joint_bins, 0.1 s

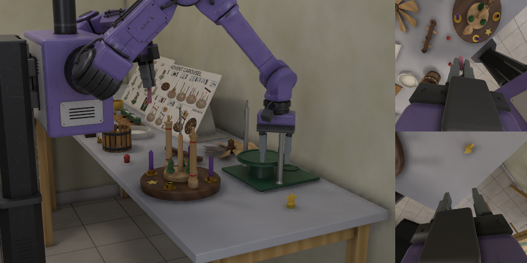R joints 145 17 -7 101 -1 -49 -44, 499 -360 172, 0 0 -100, 79 -62 0, 52. L joints 112 57 92 138 -38 -105 60, 330 121 303, 9 -13 -99, -82 -57 0, 12. Torso joints 755. Base. Camera -245 -1464 591, 41 87 -26, 90 -43 0

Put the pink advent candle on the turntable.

128 128 128 128 128 128 128 140 129 108 128 121 124 133 136 1 128 128 128 128
